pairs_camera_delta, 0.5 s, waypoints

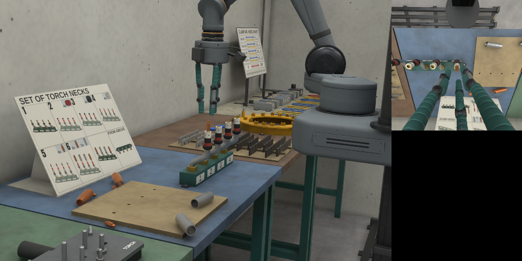R 39 -63 1524, -4 98 21, 32 21 -92, 31. Base. Camera 475, 3 -98 -21

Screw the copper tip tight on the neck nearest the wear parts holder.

position x=+0 y=+2 z=+0 rotation rx=+1.2 ry=-32.8 rz=-7.3
